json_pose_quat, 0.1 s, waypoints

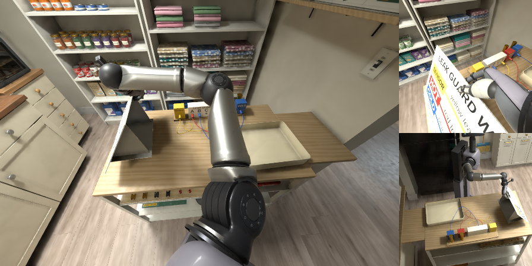R 605 -339 1148, 71 6 -70, -21 -93 -30, 0, tips 14 43 104, 16 56 104, 2 45 108, -10 48 102. Base. Head -58 49. Camera 93 -69 1472, 34 -56 -75, -85 -52 0
{"arm": {"position": [0.605, -0.339, 1.148], "rotation": [0.100, -0.907, 0.159, -0.376], "gripper": 0.000, "thumb": [0.014, 0.043, 0.104], "index": [0.016, 0.056, 0.104], "middle": [0.002, 0.045, 0.108], "ring": [-0.010, 0.048, 0.102]}, "base": [0.000, 0.000, 0.000], "head": [-1.020, 0.852]}

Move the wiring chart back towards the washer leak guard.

{"arm": {"position": [0.581, -0.350, 1.149], "rotation": [0.145, -0.920, 0.021, -0.363], "thumb": [0.009, 0.072, 0.086], "index": [0.017, 0.051, 0.103], "middle": [0.006, 0.016, 0.087]}, "base": [0.000, 0.000, 0.001], "head": [-1.017, 0.852]}
